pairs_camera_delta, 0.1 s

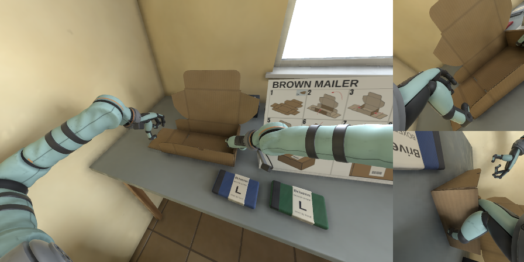R 157 60 561, 25 23 94, -95 -15 29, 12, tips 16 24 103, 18 48 105, 4 49 103. L -140 4 540, 31 70 64, -32 71 -62, 31, tips 13 -9 91, 13 -70 92, 5 -37 62. Base. Head 29 28. Camera 459, -12 -75 -65

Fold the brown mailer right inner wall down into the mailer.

R: position x=+0 y=-1 z=+0 rotation rx=+0.1 ry=+0.0 rz=+0.0 grip=+8 thumb thumb_x=-2 thumb_y=-2 thumb_z=+1 index index_x=+0 index_y=+7 index_z=+1 middle middle_x=+0 middle_y=+4 middle_z=+2 | L: position x=+0 y=+0 z=+0 grip=+1 thumb thumb_x=+0 thumb_y=+0 thumb_z=+0 index index_x=+0 index_y=+0 index_z=+0 middle middle_x=+1 middle_y=+0 middle_z=+0 | base forward=+0 left=+0 turn_left=+0.0
